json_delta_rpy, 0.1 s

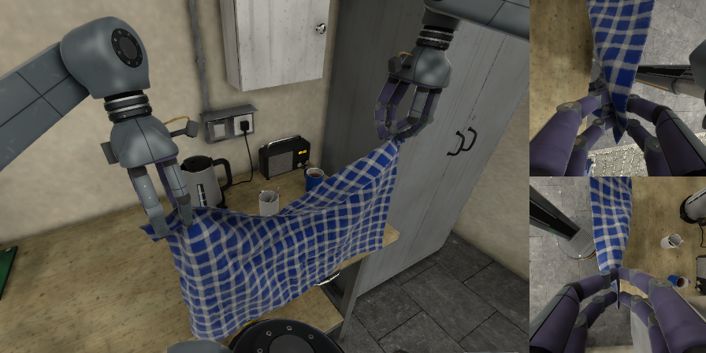R 621 117 481, -12 16 -98, 71 70 3, 0, tips 22 -5 176, 22 7 177, -22 9 176, -22 -10 177. L 259 477 434, -18 -26 -95, -58 -75 32, 0, tips 22 6 177, 22 -13 176, -22 -8 176, -22 5 177. Camera 3 223 748, 78 26 -57, 31 -95 -2

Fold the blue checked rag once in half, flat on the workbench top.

{"right": {"position": {"x": -0.6, "y": -1.9, "z": -2.7}, "rotation": {"roll": -0.1, "pitch": 0.2, "yaw": 0.0}}, "left": {"position": {"x": -6.1, "y": 4.8, "z": 6.8}, "rotation": {"roll": -1.1, "pitch": 1.0, "yaw": -1.7}}}
